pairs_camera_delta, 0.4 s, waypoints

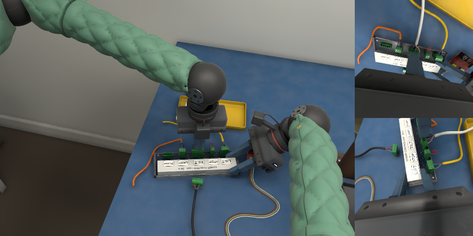R 141 114 830, -72 48 50, -6 -76 65, 34. L 53 66 827, -1 65 76, 100 -3 5, 0. Camera 728, 1 -66 -75

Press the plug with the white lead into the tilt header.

R: position x=+0 y=+0 z=+0 rotation rx=+0.2 ry=-0.1 rz=+0.2 grip=-33 | L: position x=+0 y=+5 z=+5 rotation rx=+0.1 ry=+0.0 rz=+0.0
